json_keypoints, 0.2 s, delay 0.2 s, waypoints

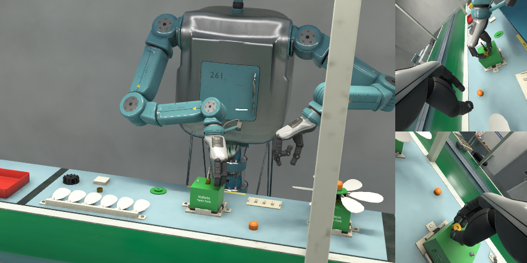R 373 29 101, 0 -1 -100, 95 31 0, 17, tips 15 30 124, 24 63 125, 6 62 124. L 407 231 203, 1 0 -100, -47 88 0, 16, tips 15 -25 124, 16 -68 125, 7 -44 74. Base. Camera 2046 339 810, -93 -21 -31, -24 97 5
{"right": {"points": [373.1, 29.6, 220.6, 355.8, 22.9, 100.6, 390.7, 34.2, 100.6], "thumb": [14.7, 30.5, 124.2], "index": [24.0, 62.6, 124.8], "middle": [5.6, 61.7, 124.1]}, "left": {"points": [405.9, 231.5, 323.4, 398.4, 247.2, 203.4, 415.2, 215.7, 203.5], "thumb": [15.3, -25.3, 124.1], "index": [15.5, -67.9, 125.5], "middle": [6.7, -43.9, 74.1]}, "base": [0.0, 0.0, 0.000]}

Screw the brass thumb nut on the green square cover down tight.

{"right": {"points": [372.5, 29.1, 221.6, 362.9, 13.6, 101.7, 381.4, 43.3, 101.5], "thumb": [14.3, 33.0, 122.7], "index": [24.0, 63.0, 124.8], "middle": [5.6, 61.8, 124.1]}, "left": {"points": [406.0, 231.5, 323.5, 398.7, 247.0, 203.4, 415.1, 216.1, 203.5], "thumb": [15.9, -24.5, 124.1], "index": [15.5, -67.7, 125.5], "middle": [6.6, -44.0, 74.2]}, "base": [-0.3, 0.1, 0.000]}
